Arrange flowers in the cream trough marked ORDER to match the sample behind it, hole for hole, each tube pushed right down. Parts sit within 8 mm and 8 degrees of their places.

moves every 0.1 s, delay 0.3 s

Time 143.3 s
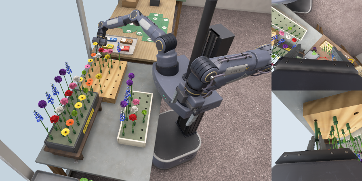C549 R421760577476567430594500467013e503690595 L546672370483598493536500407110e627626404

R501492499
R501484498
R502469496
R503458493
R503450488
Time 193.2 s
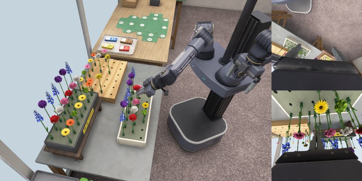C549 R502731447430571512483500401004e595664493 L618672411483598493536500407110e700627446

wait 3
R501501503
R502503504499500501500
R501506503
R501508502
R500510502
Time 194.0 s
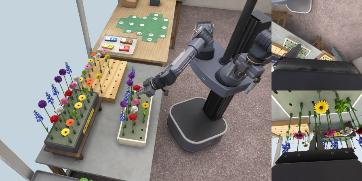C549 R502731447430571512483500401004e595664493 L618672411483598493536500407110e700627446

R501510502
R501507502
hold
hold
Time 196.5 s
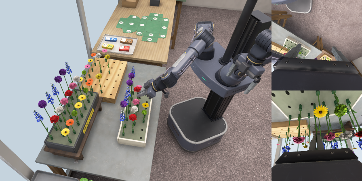C549 R503735446429569511483498402004e596666492 L618672411483598493536500407110e700627446

R501503502
R501502502
R501496501
R501490501
R501486501
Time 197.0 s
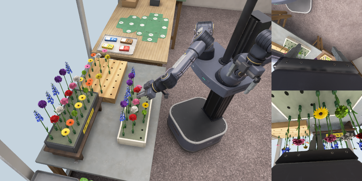C549 R503736446428569511483498402004e596667491 L618672411483598493536500407110e699626446

R501488502
R501493502
hold
hold
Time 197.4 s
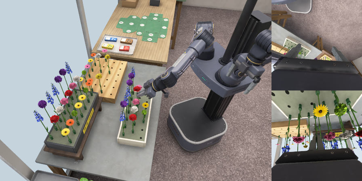C549 R503733446429569511483498402004e596665492 L618672411483598493536500407110e699627446

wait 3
R500502502500500501500
R500506503
R500512503
R500515502
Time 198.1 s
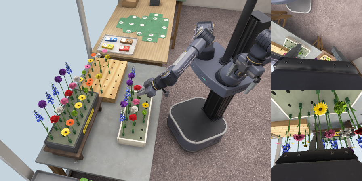C549 R503732446429569511483498402004e597664493 L618672411483598493536500407110e700627446

R500511501
hold
hold
hold
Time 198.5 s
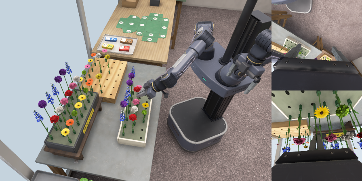C549 R503736447428569511483498402004e597666492 L618672411483598493536500407110e700627446

R501496502
R501490502
R501486501
R501488501
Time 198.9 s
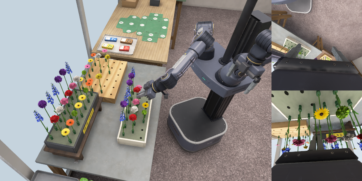C549 R503737447428568511483498401004e597667491 L618672411483598493536500407110e699626446

hold
hold
hold
hold
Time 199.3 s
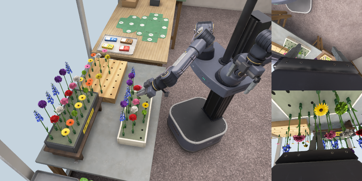C549 R503732447428569511483498402004e597665492 L618672411483598493536500407110e699627446

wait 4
R502500502502500502500
R503502503504500503500
R503507502504500503500
R502510502
R501513502
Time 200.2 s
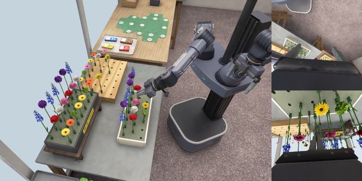C549 R503733447427567512483500401004e597665492 L618672411483598493536500407110e700627446

R500511501
R501508501
hold
hold
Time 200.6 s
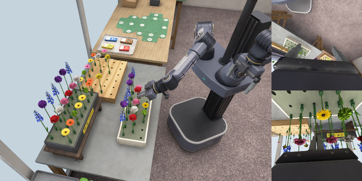C549 R503737447426566514483502402004e599668490 L618672411483598493536500407110e699627446

hold
R500506501
R500514501
R500522502
R500523502
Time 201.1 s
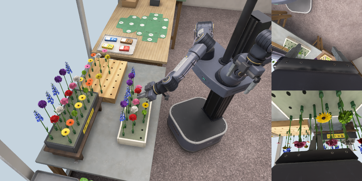C549 R504739447426566514483502402004e598670490 L618672411483598493536500407110e700627446

R501518502
R501512501500500499522
hold
hold
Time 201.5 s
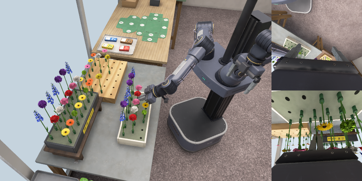C549 R503746447426566514483502402004e598674489 L618672411483598493536500407110e699627446

hold
hold
hold
hold
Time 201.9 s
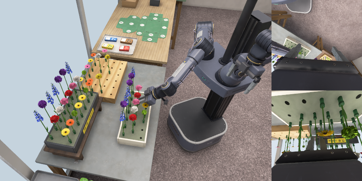C549 R503750447426566514483502402024e597676488 L618672411483598493536500407110e700627446

hold
hold
hold
hold
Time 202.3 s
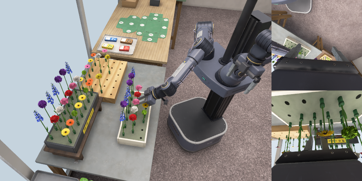C549 R503750447427566514483502402026e597676488 L618672411483598493536500407110e700627446

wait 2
R501499501
R505495500
R512489499
R522480497
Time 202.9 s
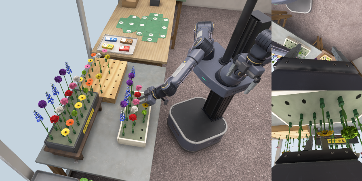C549 R503750447427566514483502402026e597676488 L618672411483598493536500407110e700627446

R529473498
R530472505499502498500
R525474516498504495500
R516478532497507490500
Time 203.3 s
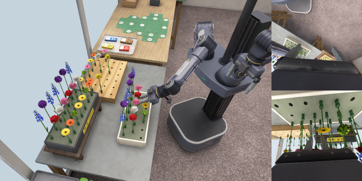C549 R509744446426566514483502401026e601672488 L618672411483598493536500407110e700627446

R509481546497509487500
R503485555496511485500
R499487556496511485500
R495489557495512486500
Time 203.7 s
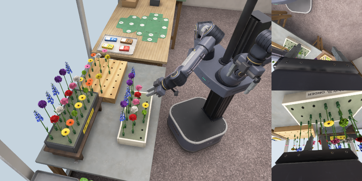C549 R518734454434573517476501403026e608659492 L618672411483598493536500407110e699626446

R493490556495511487500
R491491557495511487500
R490491557494511488500
R490491555494511489500
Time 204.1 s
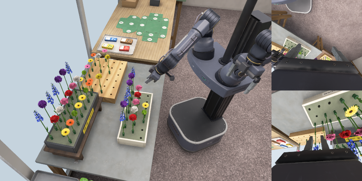C549 R518730476453586520462500408026e601642505 L618672411483598493536500407110e699626446

R490491554494511490500
R489490556495511490500
R490491555495510491500
R491491552494509492500
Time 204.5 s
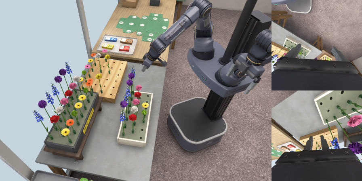C549 R513726502473595518447500415026e589631524 L618672411483598493536500407110e699626446

R492491548494509493500
R494493536496507495500
R497496522498504497500
R499497511
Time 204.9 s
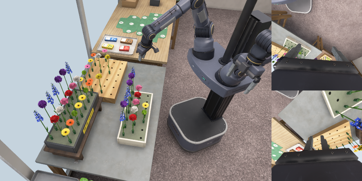C549 R510722520485598513437501422026e583627536 L618672411483598493536500407110e699627446

R500498504500501500500
hold
hold
hold
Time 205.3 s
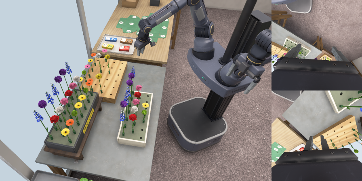C549 R508721529489599511433501426026e581626543 L618672411483598493536500407110e699627446

hold
R500500501
hold
R501500501
R501500500
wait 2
B504502500
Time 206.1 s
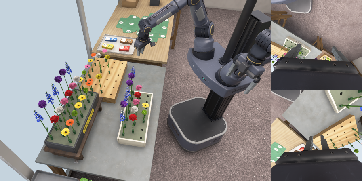C549 R508721529489599511433501426026e581626543 L618672411483598493536500407110e699626446

B515507500
B529513500
B537517500
B534515499
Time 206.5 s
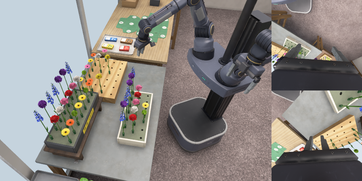C549 R508721528489599511433501426026e580626542 L618671411482598493536500407110e699627445

B521509499
B510503500
B511500501
B522499500
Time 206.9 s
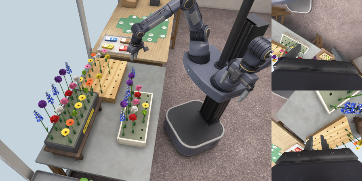C549 R496722516490599511433501426026e570626532 L606672399483598494536500407110e689626435

B536499500
B548499500
R498501500 B557499500
B563499500
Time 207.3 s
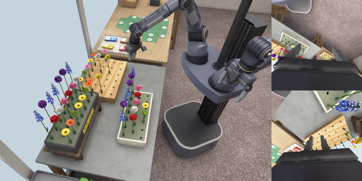C549 R492721515489599511433500426026e565626530 L602671398482598493536500407110e684627432

B567499500
B568499500
B570499500
B566499501
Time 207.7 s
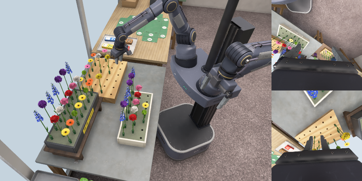C549 R469721506489599511433501426026e544626522 L578672389483598493536500407110e663626425

B561499501
B553499500
B546499500
B535499500
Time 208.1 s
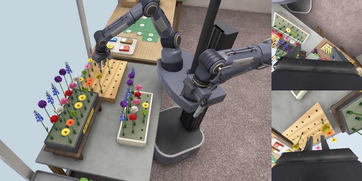C549 R442722496489599511433501426026e518626512 L552672379483598493537500407110e637626415

B523500500
hold
hold
hold
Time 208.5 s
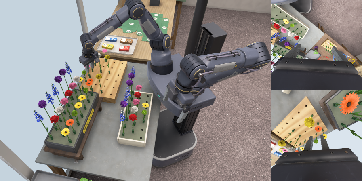C549 R426721490489599511433501426026e500626506 L536672373483598493537500407110e619627408

hold
hold
hold
hold
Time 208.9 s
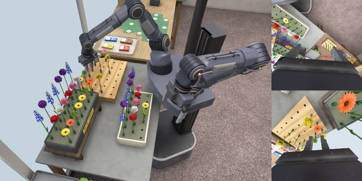C549 R426721490489599511433501426026e498626505 L536672373482598493537500407110e617627407

hold
R499501507499501499500
R497503514498502498500
R495506526497505496500
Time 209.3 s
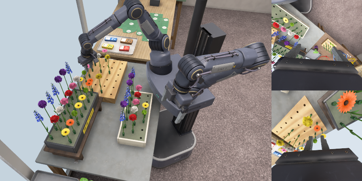C549 R425721490489599511433501426026e498626504 L535672373483598493536500407110e617627407

R493508536496507495500
R491510545494508494500
R491511550493509493500
R491511552493510494500
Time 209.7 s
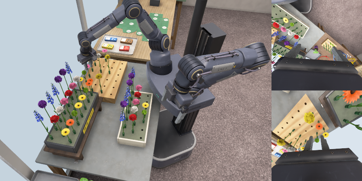C549 R424723497494599509429502429026e495627507 L535672373483598493536500407110e617626407

R492510551493510495500
R493510550493509495500
R493511551492509495500
R494511551492509496500
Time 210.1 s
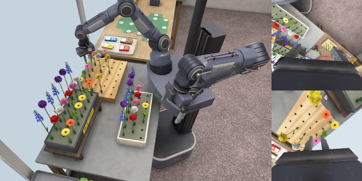C549 R420728517503600499421502439026e487630518 L535672373483598493536500407110e617627407

R495511551491510497500
R497512551491510497500
R498513550491510497500
R498515550490509498500
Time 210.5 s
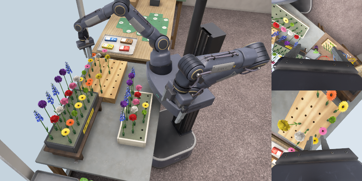C549 R417732538509599487414501450026e480635530 L535672373483598493536500407110e617627407

R499518549489509498500
R500524545487509497500
R500530538486508496500
R500535525487506495500
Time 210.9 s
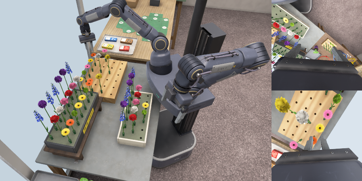C549 R416738558510596472408498462026e474644544 L535672373483598493536500407110e617627407

R500537513489504494500
R501529502
R502518497497501498500
R502506496499500500500 L502500499
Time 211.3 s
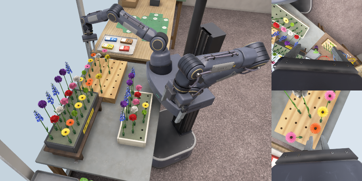C549 R416751572512588454404498472026e468662559 L535672373483598493536500407110e617626407

hold
R501499499
hold
hold
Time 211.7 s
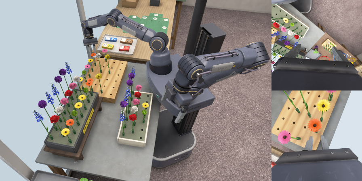C549 R416758571514585450404500473026e466672563 L535672373483598493536500407110e617626407

hold
hold
hold
R501499499
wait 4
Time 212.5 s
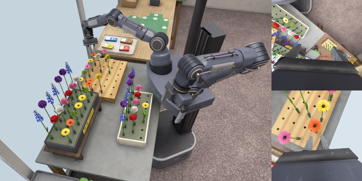C549 R416758571514586450404500473026e466672562 L535672373483598493536500407110e616626407

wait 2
R504512493
R507526486
R509536480
R508535480500500500490
R506526484
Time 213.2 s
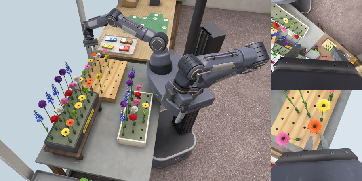C549 R417761569514586450404500473026e466672562 L535672373483598493536500407110e616626407

R504515490
R501505496
R501501499
hold
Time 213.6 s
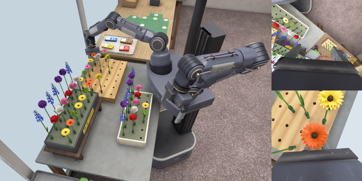C549 R419774562514585450404500473021e464675560 L535672373483598493536500407110e616626407

hold
hold
hold
R501499500500500500497
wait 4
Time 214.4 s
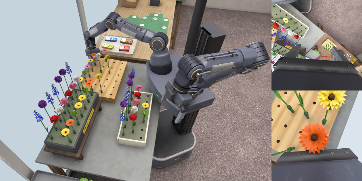C549 R419775562514585450404500473016e463676559 L535672373483598493536500407110e617626407

hold
R501495500
R501486500
R501476500e503483494
R501468500
R501468499
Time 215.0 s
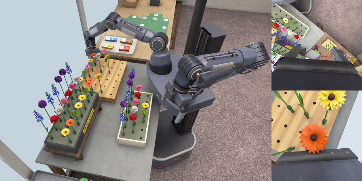C549 R419775562514585450404500473014e463676559 L535672373483598493536500407110e617626407

R501475500
R501485500
R501493500
hold
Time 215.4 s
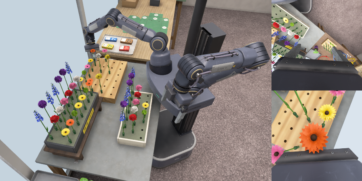C549 R419764561514586450404500473013e465668557 L535672373483598493536500407110e617626407

R501499500
hold
R501495499
R501489498500499500500
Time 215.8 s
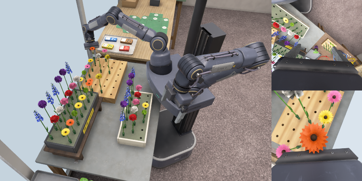C549 R419760561514586450404500473013e466665557 L535672373483598493536500407110e617626407

R501476495500497500500
R502461489500495500500
R503449481501492501500
R504443475500489500500
R507443471500487500500
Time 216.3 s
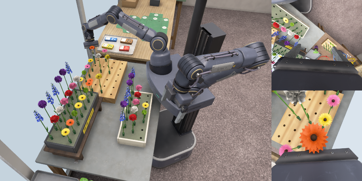C549 R419756561515585450404500471013e467663556 L535672373483598493536500407110e617626407

R510444467500486500500
R515446462500485500500
R519450460500484499500
R523454457500483499500
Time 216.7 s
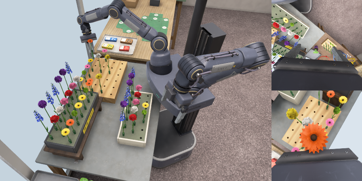C549 R420734551521586453409500458013e472649550 L535672373483598493537500407110e617626407

R527460455500483500500
R531464454499483500500
R535469453499482499500
R538473452500481499500
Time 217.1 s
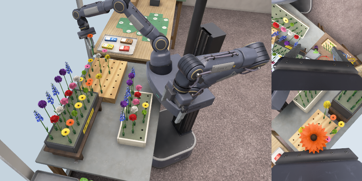C549 R427714535531586460421500439013e481636542 L535672373483598493536500407110e617626407

R540476452500481500500
R541479454500482500500
R543482453500481500500
R543486454500481499500
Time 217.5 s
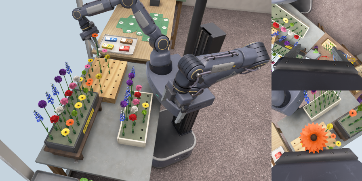C549 R441701516541586469439500421013e491627537 L535672373483598493536500407110e616626407

R544489453499480499500
R544491454499480499500
R546493453499479500500
R545496454500478500500e507497477
